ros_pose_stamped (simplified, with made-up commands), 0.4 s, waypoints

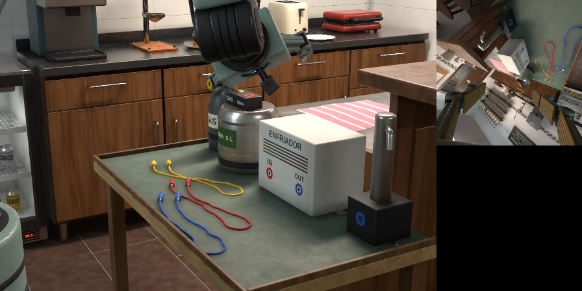R 641 38 416, 62 71 -34, -77 46 -44, 133. Camera -11 -1033 651, 43 85 -30, 89 -46 -1
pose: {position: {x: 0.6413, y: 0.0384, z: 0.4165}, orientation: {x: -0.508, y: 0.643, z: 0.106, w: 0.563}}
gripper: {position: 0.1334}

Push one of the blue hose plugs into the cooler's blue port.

pose: {position: {x: 0.6271, y: 0.1104, z: 0.3771}, orientation: {x: -0.681, y: 0.529, z: 0.011, w: 0.506}}
gripper: {position: 0.0894}
